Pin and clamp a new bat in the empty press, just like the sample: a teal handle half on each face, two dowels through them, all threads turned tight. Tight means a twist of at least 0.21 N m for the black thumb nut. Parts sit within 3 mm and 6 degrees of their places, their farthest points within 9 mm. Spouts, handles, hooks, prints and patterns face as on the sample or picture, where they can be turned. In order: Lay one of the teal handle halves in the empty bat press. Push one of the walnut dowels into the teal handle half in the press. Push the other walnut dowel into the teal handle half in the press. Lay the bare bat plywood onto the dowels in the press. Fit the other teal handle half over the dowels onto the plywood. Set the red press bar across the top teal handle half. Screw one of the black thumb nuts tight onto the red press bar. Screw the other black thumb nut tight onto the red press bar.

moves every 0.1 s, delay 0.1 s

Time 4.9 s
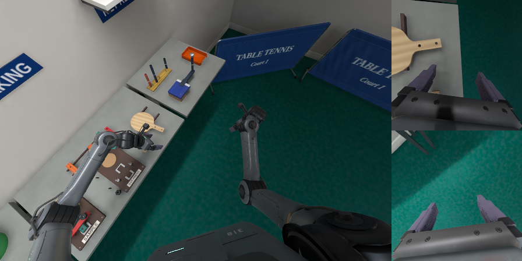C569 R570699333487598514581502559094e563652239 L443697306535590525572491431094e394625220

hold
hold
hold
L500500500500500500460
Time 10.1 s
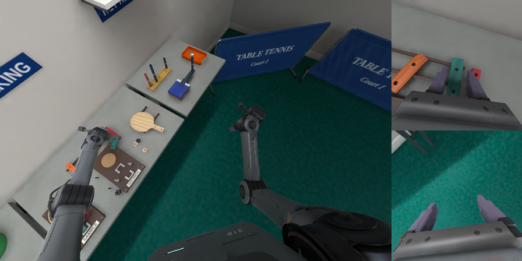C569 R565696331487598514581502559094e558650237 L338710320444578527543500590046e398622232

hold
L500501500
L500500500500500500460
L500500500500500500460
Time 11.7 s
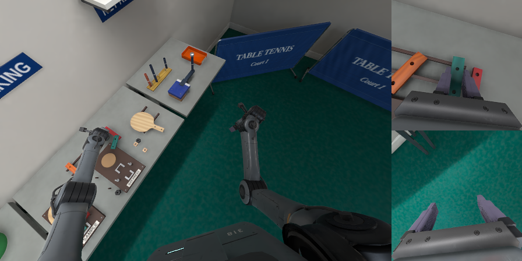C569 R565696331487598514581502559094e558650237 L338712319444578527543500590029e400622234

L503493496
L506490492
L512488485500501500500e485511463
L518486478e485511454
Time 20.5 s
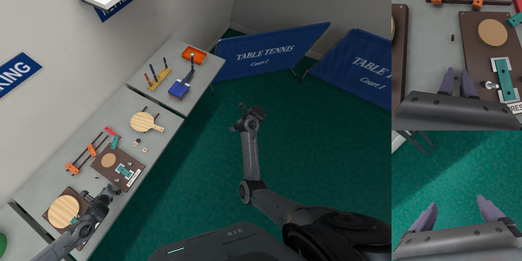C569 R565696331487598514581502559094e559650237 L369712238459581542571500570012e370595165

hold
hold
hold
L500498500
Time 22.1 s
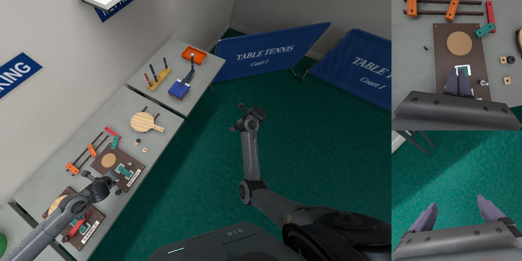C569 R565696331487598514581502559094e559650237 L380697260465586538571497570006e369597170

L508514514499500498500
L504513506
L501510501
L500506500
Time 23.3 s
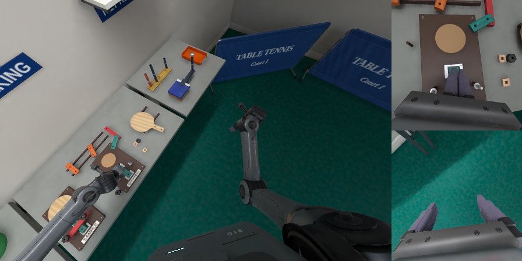C569 R565696331487598514581502559094e558650237 L383704265467587537571497570006e374609173

L499504500
L499507500
L500508500
L500507499
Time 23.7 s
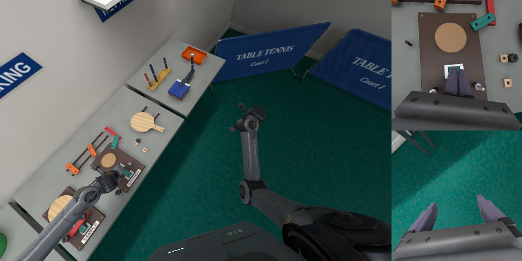C569 R565696331487598514581502559094e558650237 L383706265467587537571497570006e375610173

L500506499
L500506499
hold
hold
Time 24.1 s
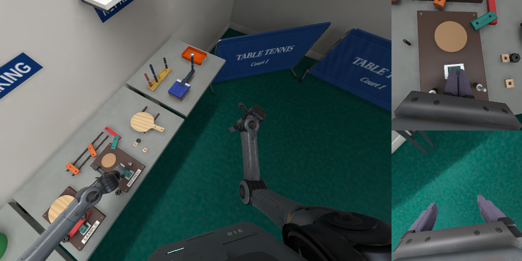C569 R565697331487598514581502559094e558650237 L383707265467587537571497570006e375611173

L501505499
hold
hold
L501506499
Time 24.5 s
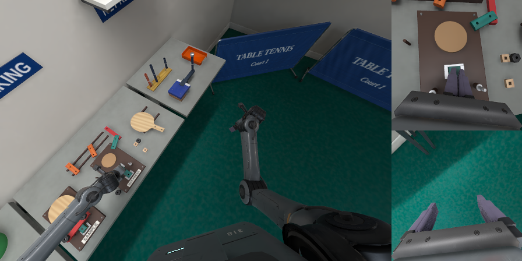C569 R565697331487598514581502559094e559650237 L383707265467587537571497570006e375611173

L501508498
L501509498
L501510498
L501510498
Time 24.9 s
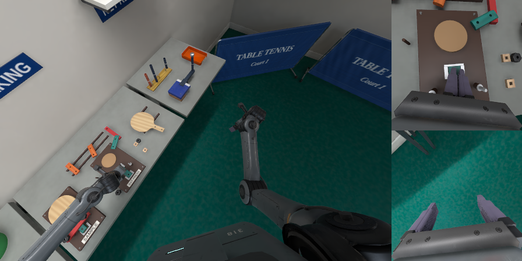C569 R565697331487598514581502559094e559650237 L383708265467587538571497570006e376611173

L502509498
L502509498
hold
hold
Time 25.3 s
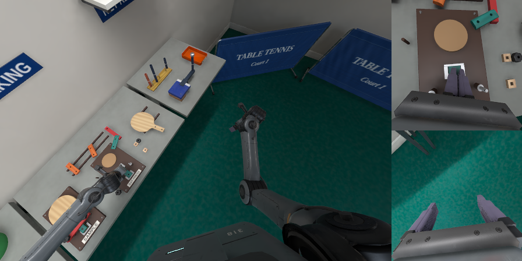C569 R565697331487598514581502559094e559650237 L383709265467586538571497570006e376612174

L502510497
L502511497
hold
hold
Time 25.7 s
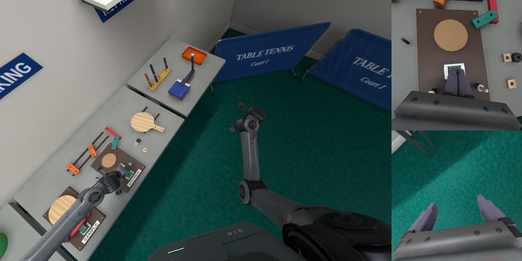C569 R565697332487598514581502559094e559650237 L383709265467586538571497570007e376612173

hold
L501506498
L500503499499500500517
L500502499
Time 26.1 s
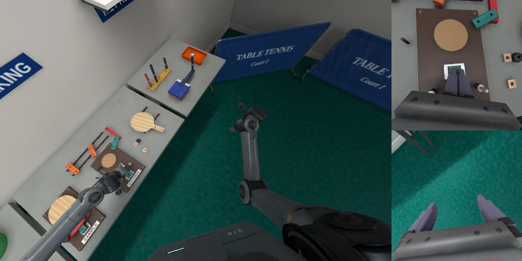C569 R565697332487598514581502559094e559650237 L383709265467586538571497570006e376612173

hold
hold
hold
hold
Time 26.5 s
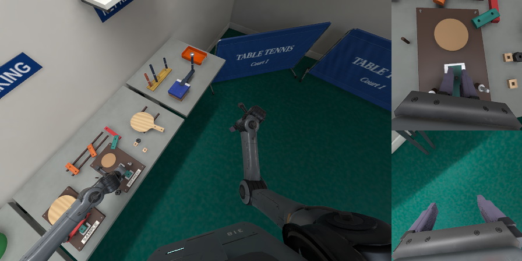C569 R565696331487598514581502559094e559650237 L383709265467587537571497570023e376612174

hold
hold
hold
hold
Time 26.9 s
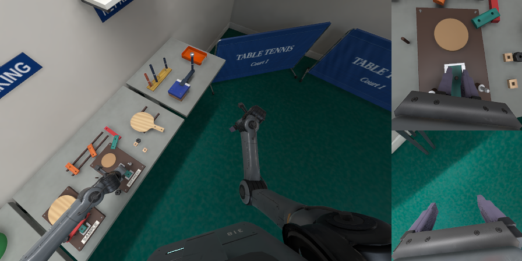C569 R565696331487598514581502559094e559650237 L383709265467587537571497570023e376612174

L500496500
L500493500
L499489500
L499487500499500500477
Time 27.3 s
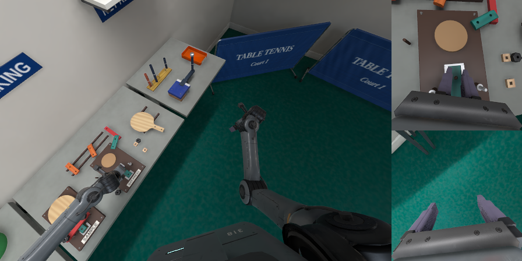C569 R565696331487598514581502559094e558650237 L383707265467587537571497570023e375611174

L500489501498501501500
L499493502498501502500
hold
hold
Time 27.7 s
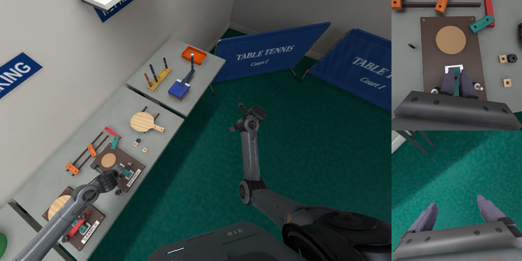C569 R565696331487598514581502559094e558650237 L382703265465587536572500570009e374609174

hold
hold
hold
hold
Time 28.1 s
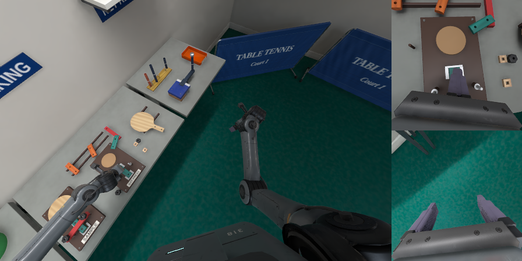C569 R565696331487598514581502559094e558650237 L382703265465587536572500570000e374609174

L501501500
L501503500
L501504500
L500505500
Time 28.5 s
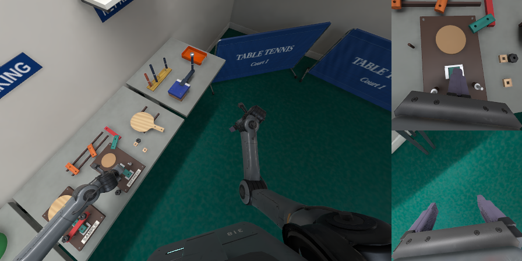C569 R565696331487598514581502559094e558650237 L383704265465587535572500570000e374610174

L500506500
L500506500
L500505500
L500504500
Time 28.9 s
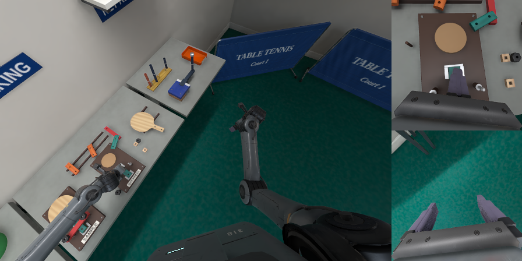C569 R565696331487598514581502559094e558650237 L383706265465587536572500570000e375611174

L500500499
hold
hold
hold
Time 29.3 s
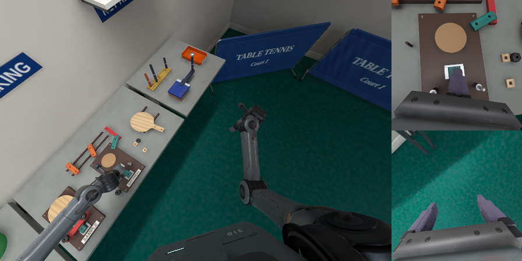C569 R565696331487598514581502559094e558650237 L383706265465587536572500570000e375611174

hold
hold
L500497500500500500540
L500494500
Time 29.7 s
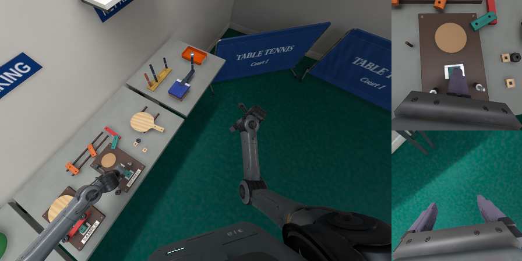C569 R565696331487598514581502559094e558650237 L383706265465587536572500570000e375611174

L500493500
L500494500
L500496500
hold
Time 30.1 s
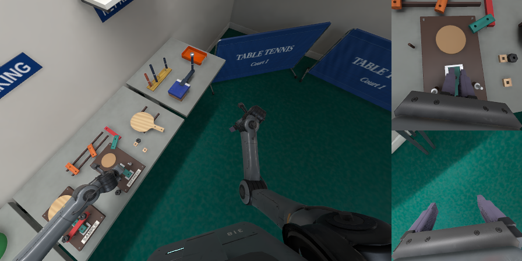C569 R565696331487598514581502559094e558650237 L383703265465587536572500570021e374609174

hold
hold
hold
L499499500
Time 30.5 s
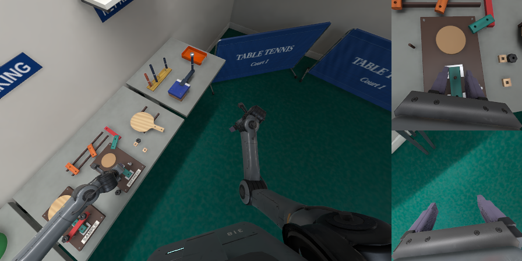C569 R565696331487598514581502559094e558650237 L383703265465587536572500570040e374609174

L497497499
L491495497
L484493495501500501500
L473492492502499502500
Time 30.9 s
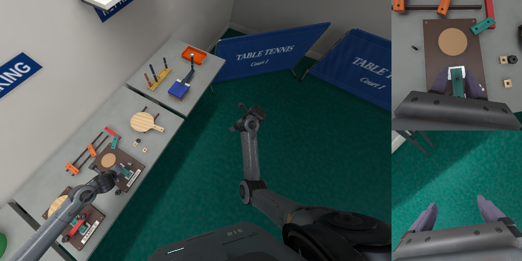C569 R565696331487598514581502559094e558650237 L380701264465587536572500570040e373607174

L463493488502499502500
L455496485503500503500
L452500485503500503500
L455504485503500503500
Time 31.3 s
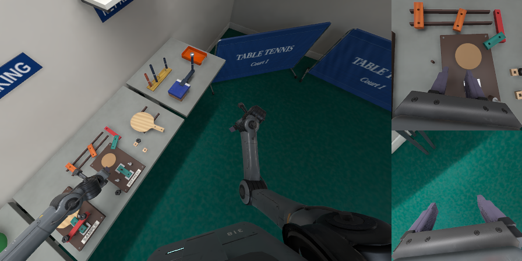C569 R565696331487598514581502559094e558650237 L366699260462584538571500570040e369596171

L461506487503500502500
L470508490502500502500
L480509494
L490508496
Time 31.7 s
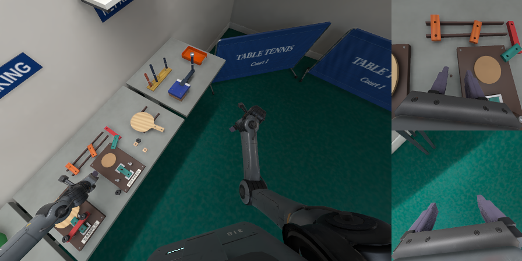C569 R565696331487598514581502559094e559650237 L347702254459581542571500570040e367590170

L496506498
L499504500
hold
L500500500
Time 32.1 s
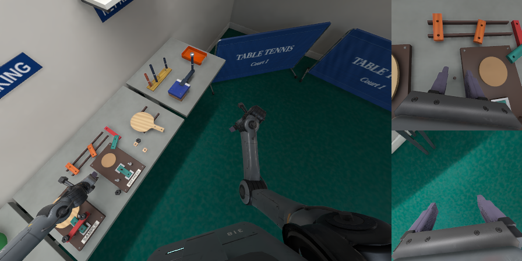C569 R565696331487598514581502559094e558650237 L346704253459581542571500570040e368592170

hold
hold
hold
hold
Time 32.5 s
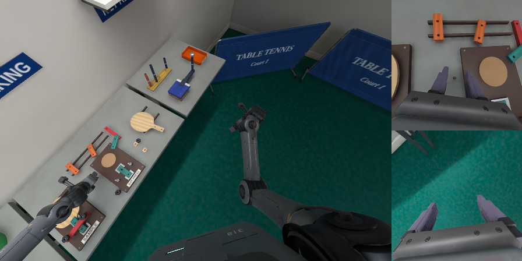C569 R565696331487598514581502559094e558650237 L346704253459581542571500570040e368592170

hold
hold
L500503500501500500484
L499507500
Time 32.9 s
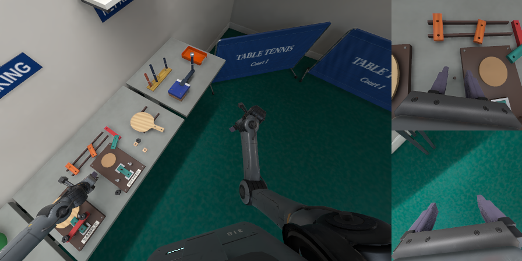C569 R565696331487598514581502559094e558650237 L345704253459581542571500570040e368592170

L500511500
L500514501
L500513501500500501500
L501510500
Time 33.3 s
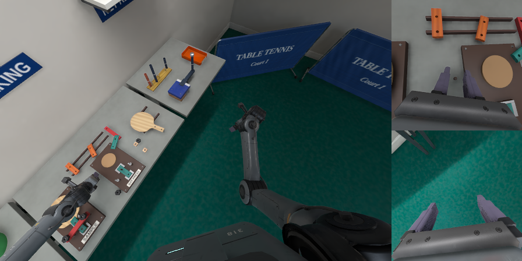C569 R565696331487598514581502559094e558650237 L345710253459581542571500570026e369597169

L500506500
L499503500
hold
hold
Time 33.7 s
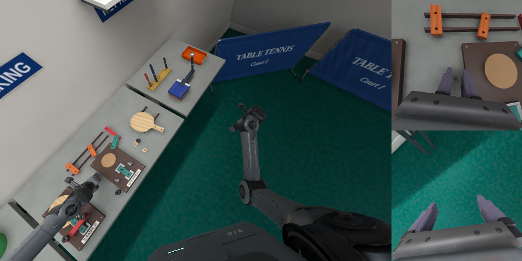C569 R565696331487598514581502559094e558650237 L345712253458580542571500570024e371600170

L501500500500500500476
hold
hold
hold
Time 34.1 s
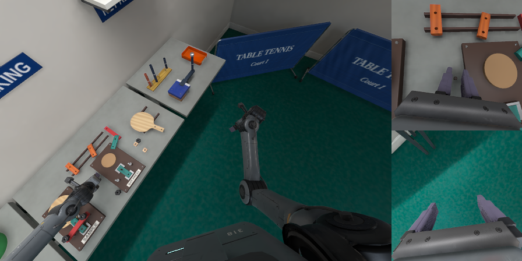C569 R565696331487598514581502559094e558650237 L345712253458580542571500570020e371600170

hold
hold
hold
hold
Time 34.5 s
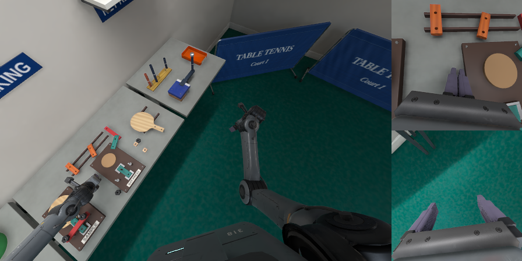C569 R565696331487598514581502559094e558650237 L345712253458580542571500570006e371600170

L499498500
L500495500
L500490500
L502485500
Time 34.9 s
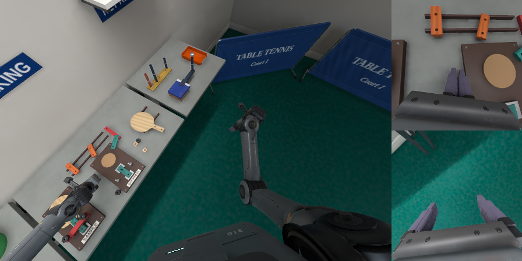C569 R565696331487598514581502559094e558650237 L345710253458580542571500570006e370599169

L507480501500500499500
L513476502499500499500
L523476503499500498500
L534479504499500498500
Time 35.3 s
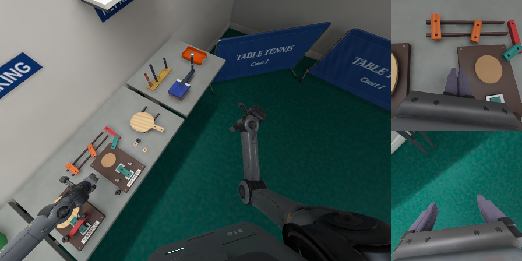C569 R565696331487598514581502559094e558650237 L350701254459581542571500570006e367591170

L544485504498500498500
L550491505498500497500
L553497506498500496500
L553502506498500496500
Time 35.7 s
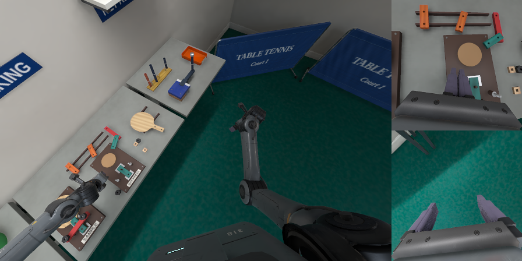C569 R565696331487598514581502559094e558650237 L369695256462584540571499570006e367588170

L548506506498500497500
L542510505498500498500
L531512504499500498500
L521513502
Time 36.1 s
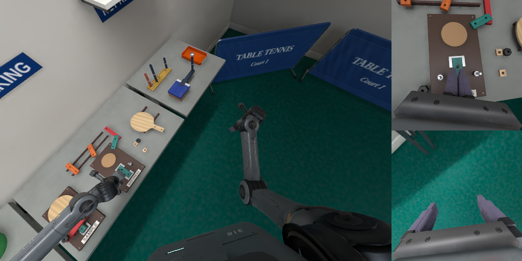C569 R565696331487598514581502559094e558650237 L390698258466586537571498570006e371602171

L511512501
L504510500
L500507500
L500504500
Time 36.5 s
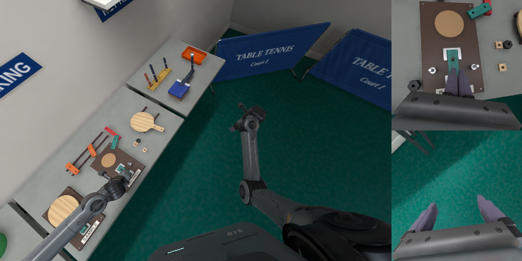C569 R565696331487598514581502559094e558650237 L394703259467587537571497570006e374608171

hold
hold
hold
hold
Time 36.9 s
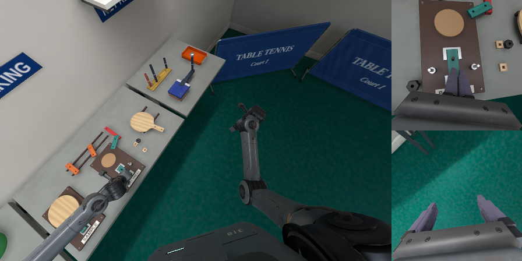C569 R565696331487598514581502559094e558650237 L394704259467587537571497570006e375609171

hold
hold
hold
L499504500
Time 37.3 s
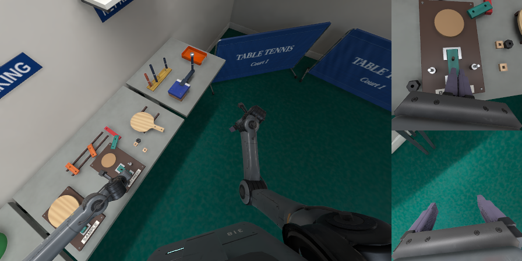C569 R565696331487598514581502559094e558650237 L394704259467587537571497570006e375609171

L499508500499500499500
L500508500
L501507500
L500506500
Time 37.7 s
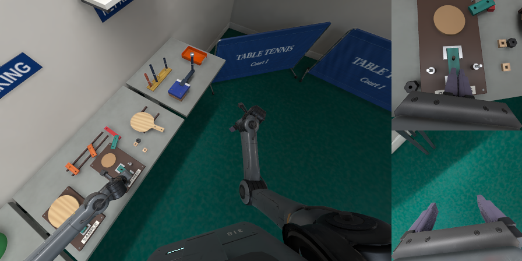C569 R565696331487598514581502559094e558650237 L394707259467587536571497570006e375610171

L500506499
hold
hold
hold
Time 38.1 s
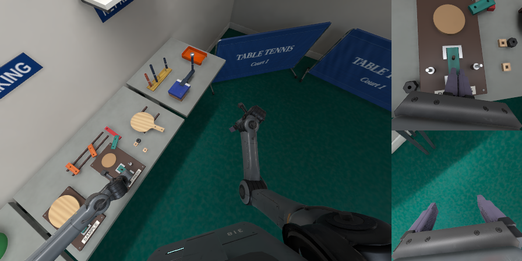C569 R565697331487598514581502559094e558650237 L394707259467587537571497570006e376611171

L500507499
L501508498
L501509498
L501510498
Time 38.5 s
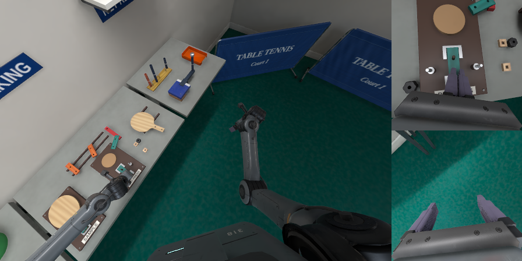C569 R565697331487598514581502559094e558650237 L394707259467587537571497570006e376611171

L501509498
hold
hold
L501509498
